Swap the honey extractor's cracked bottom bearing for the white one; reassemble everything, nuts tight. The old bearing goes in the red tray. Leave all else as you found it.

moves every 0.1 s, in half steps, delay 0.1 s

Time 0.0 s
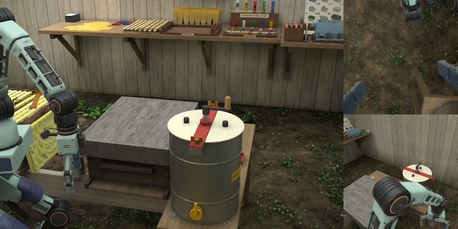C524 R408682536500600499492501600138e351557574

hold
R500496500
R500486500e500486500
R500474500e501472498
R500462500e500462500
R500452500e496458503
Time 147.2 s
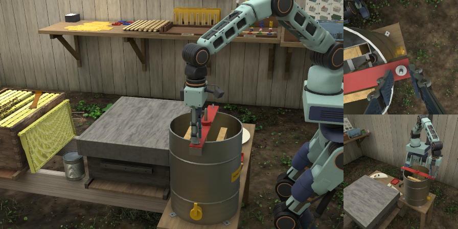C524 R511652552500600500474500403034e580550595

hold
R500506500500500500490
R500506500498500499490
R500506500498500499490
R500504500500500500472
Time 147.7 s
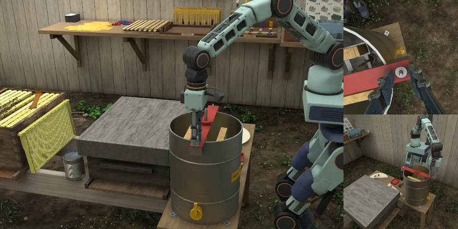C524 R511653552500600500474500403024e580550595

hold
hold
hold
hold
hold
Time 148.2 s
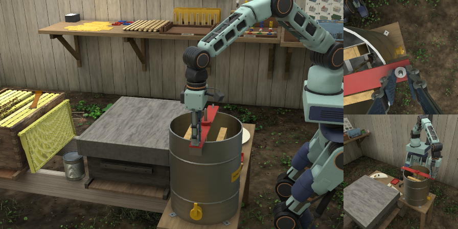C524 R511653552499600500474500403022e580550595

hold
R500478500
R502450501
R505420512
R509410527
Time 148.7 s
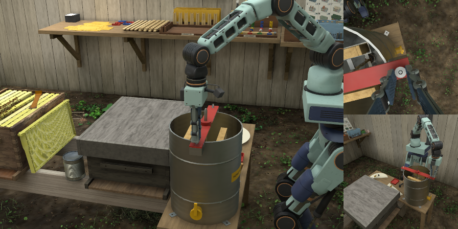C524 R512646553500600500474500403022e583546597

R518426552
R529450575
R536470593
R539482599
R539490603
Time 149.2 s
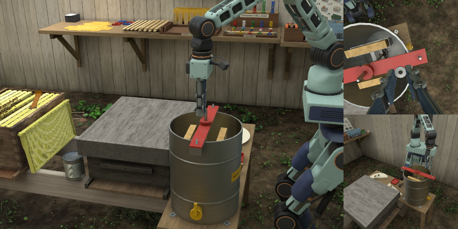C524 R520630574499600499474499403022e595531609

R538494605
R539496603
R540500601
R540502601
R539506603
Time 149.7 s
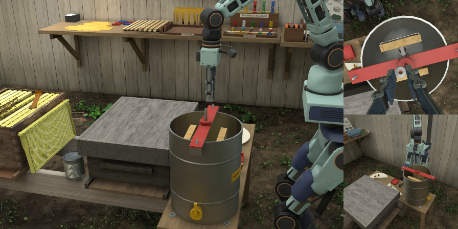C524 R530630602499600500474499403022e607522621

R539508603
R539512603
R539516603
R539518603
R540522601
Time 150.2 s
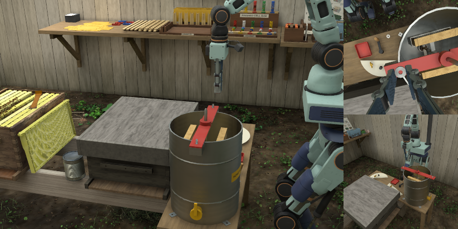C524 R540633628500600500474499403022e616519629

R537526598
R536536597
R535546594
R533560584
R531572576
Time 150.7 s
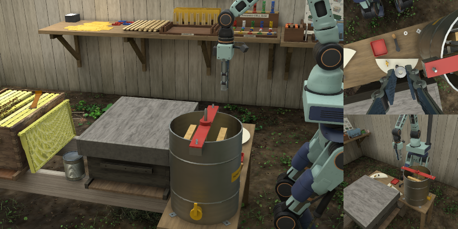C524 R549643654500600499474499403022e614520635

R526582567
R524588559
R522592554
R521594551
R521592551
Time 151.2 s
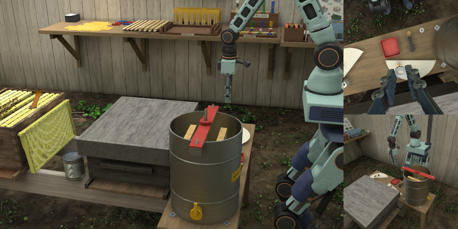C524 R556670673500600500474500403022e600529647

R521594551
R521594551499500502500
R520592553
R520592553
R520594553
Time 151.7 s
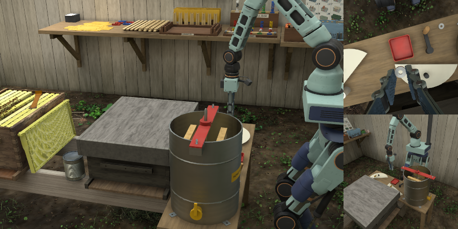C524 R562695687500600499474499403022e589545667

R520594553
R519594550
R517596545
R516598540
R513602531
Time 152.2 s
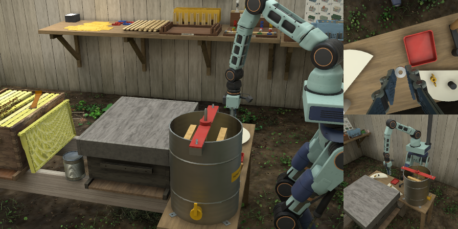C524 R567722701501600499474499403022e585569684

R509602522
R505588512
R502570505
R502548501
R502530501
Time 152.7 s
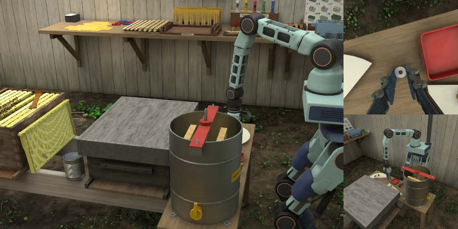C524 R568743704501600499475500403022e582589690

R500512500
R500506500
hold
hold
R500502500500502500511
R500500500
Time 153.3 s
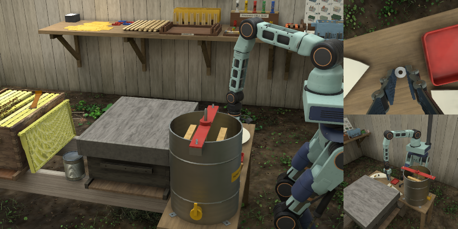C524 R568745704500600500474500403023e582590691

R500500500500500500500
hold
hold
hold
hold
R500476500
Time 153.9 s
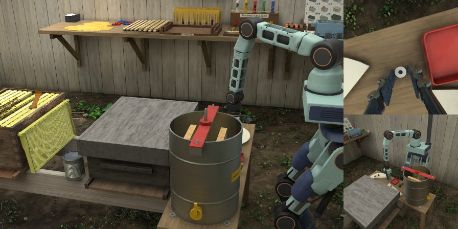C524 R568745704500600500474500403033e582590691

R499448497
R496420494
R495406488500500500503
R490396479
R489400469
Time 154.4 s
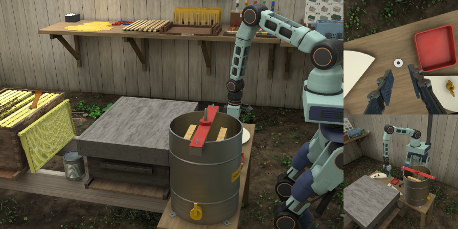C524 R567724702499600501474500404037e585570685

R483402460e504412439
R481404454e505418433
R479408449
R479408449498500499504
R479410449
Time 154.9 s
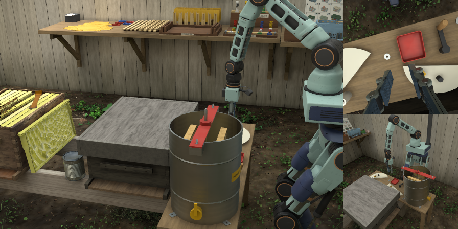C524 R562698689499600500474500404038e588547668

R477408448499500497505
R477410448
R477408448
R478408451
R478410451498498499504
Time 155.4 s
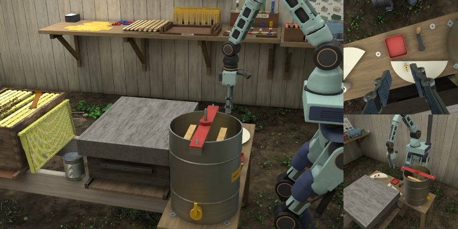C524 R556672675500600500474500404043e598530648

R478410451
R477410448
R475412444
R472418441500500500504
R469424430
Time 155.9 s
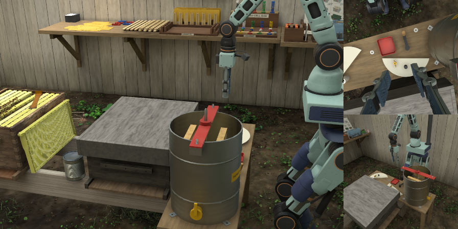C524 R549646658499600500474500403051e612521636

R466436422
R462450416
R459460409499500497504
R460470403
R458478402
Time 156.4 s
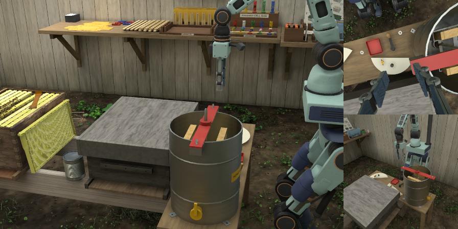C524 R540634636500600500474500403055e614519629

R460482403499500502500
R460484403499500502503
R458486402
R458488402
R460490403
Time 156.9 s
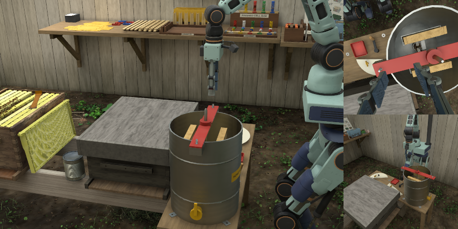C524 R529630609500600500474500403058e607522622

R463492409
R470496431
R479498453
R490498477
R497498492
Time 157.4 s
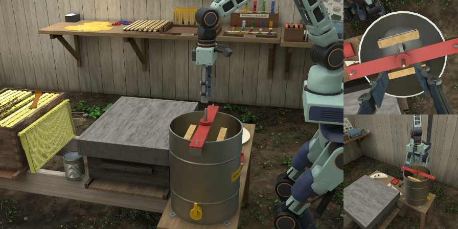C524 R523629592500600500474500403058e600527616

hold
hold
R500520500
R498544499
R498566499
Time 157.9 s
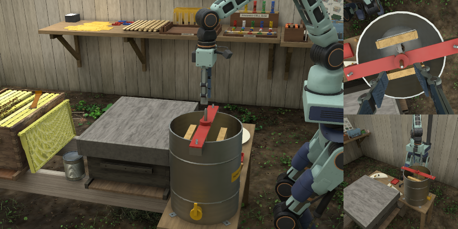C524 R523633592500600500474500403058e599527616

R499578497
R499572497
R500560500
R502544501
R502528501
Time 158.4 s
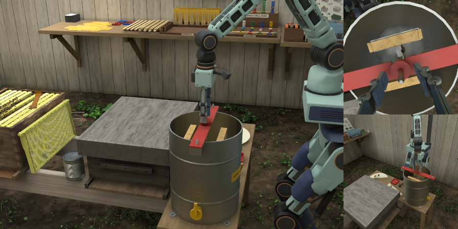C524 R522650592500600500474500403058e592532614

R500514500
hold
hold
R500500500500500500460
R500500500500500500460
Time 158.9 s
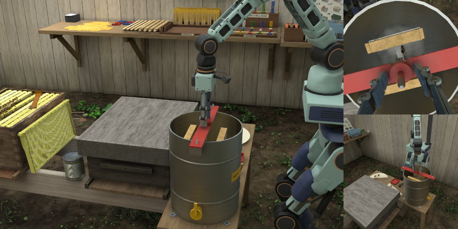C524 R522652592500600500474500403056e591533614

R500500500500500500460
R500500500500500500460
R500500500500500500490
R500500500500500500490
R500500500500500500490
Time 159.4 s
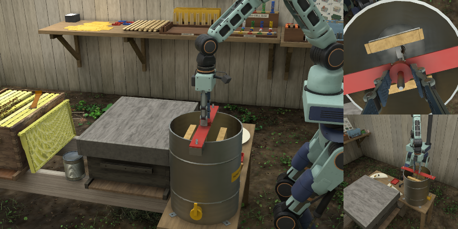C524 R522652592500600500474500403043e591533614

hold
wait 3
R500474500
R500444500
R498412499
R501394503
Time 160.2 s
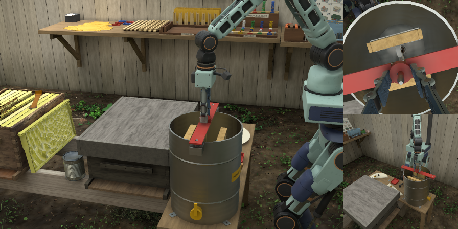C524 R522645592500600500474500403043e596530615

R504394513
R513408531
R528442559
R540474584
R546498598
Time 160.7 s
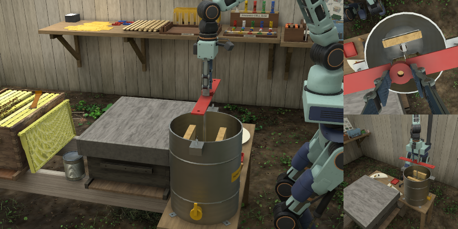C524 R527623601499600500474500403043e608522621

R545506600
R545510600
R548510599
R549510602
R549510602
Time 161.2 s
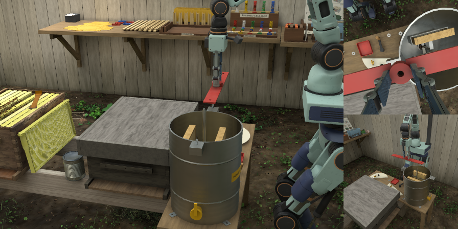C524 R539626629499600499474499403043e619518628

R547512601
R546514598
R546518598
R548518599
R547520601
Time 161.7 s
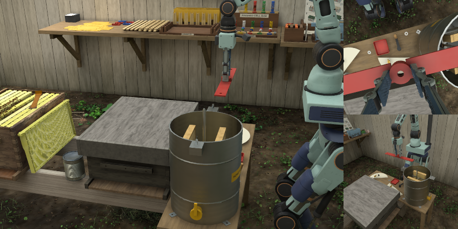C524 R553631659499600499474499403043e624517633

R546524598
R545532593
R544544590
R540556584
R537566577
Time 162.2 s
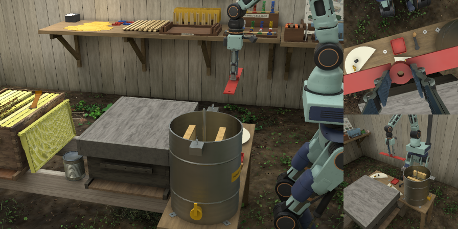C524 R565642684500600499474499403043e619519641

R532576568
R530584560
R527588557e447540556
R528590555500500500500
R526590554
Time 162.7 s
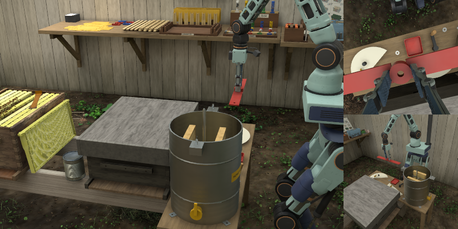C524 R572663700500600499474499403043e605529657

R527590557
R526588554
R526588554
R526588554
R525588556
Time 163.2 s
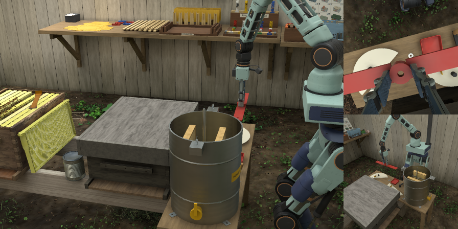C524 R580689716500600499475499403043e599546679

R525588556
R526590554
R525588551
R522592549
R517596540
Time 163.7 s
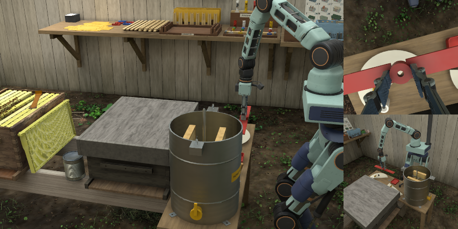C524 R586714731500600499475499403043e600568697

R514598530502502501500
R508586515
R504568506
R499544502
R500528500
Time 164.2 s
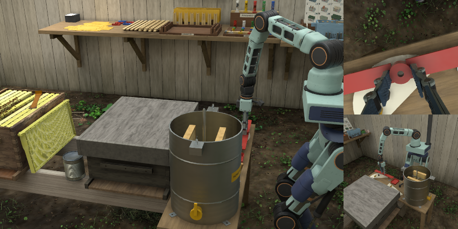C524 R589738737500600500474500403043e601588705

R500512500
hold
hold
R501506498500500500515
R501502498
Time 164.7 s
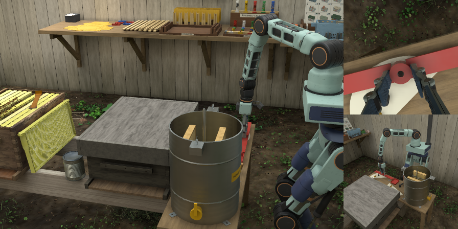C524 R589739737500600500474500403043e601589705

hold
R500496500
hold
hold
hold
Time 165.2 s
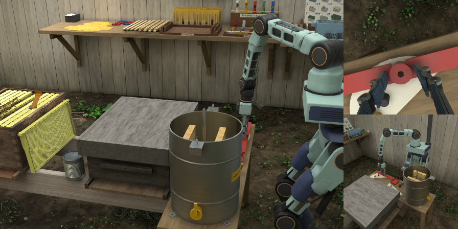C524 R589739737500600500474500403058e601589705

hold
R500474500
R499444497
R494416490
R490406477e490414463
R480404460
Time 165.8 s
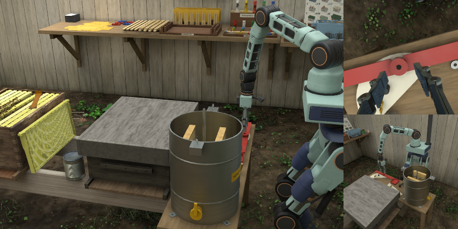C524 R588723734500600501474500404058e601574700

R471412442498498499497
R468418432
R466422426
R464426425
R464426425498500499496
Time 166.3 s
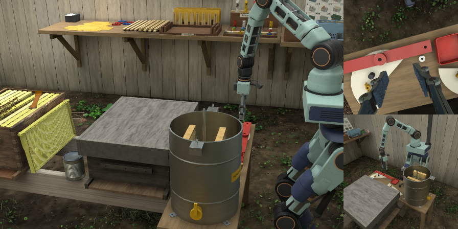C524 R578699714499600500474500403054e596552682

R466426426
R466426426
R464424425
R464424425499500497496
R465426428
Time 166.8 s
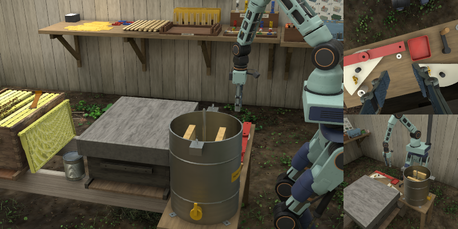C524 R570680695500600500474500403047e597535660

R463426427
R466426426
R464424425500500500496
R465426428
R463428427498500499500
